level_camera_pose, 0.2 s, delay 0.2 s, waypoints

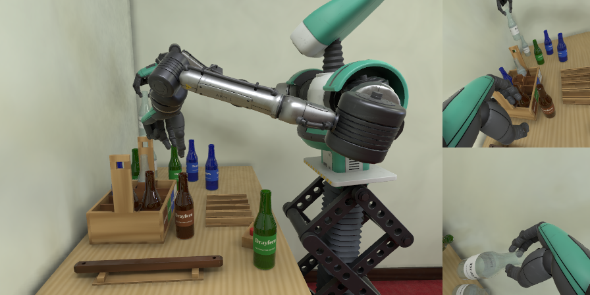R -323 40 1248, -20 94 26, -95 -12 -30, 20, tips 16 29 124, 24 64 126, 5 64 125, -10 42 56, -22 41 51. L -108 145 667, 12 95 29, 53 18 -83, 42, tips 15 -18 124, 23 -75 125, 7 -75 125, -10 -40 66, -22 -39 60. Base. Camera 1238, 0 21 98, 100 1 0
R419510562480594526405488470020t500500500i500500500m500500500r500500500l500500500 L473536417512595529553518417042t500500500i500500500m500500500r500500500l500500500 B500500500

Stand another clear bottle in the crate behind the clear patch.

R419498540479594526407489466005t501525491i498487496m500487495r501499501 L473536417513595529553518417042t500501500l500500498
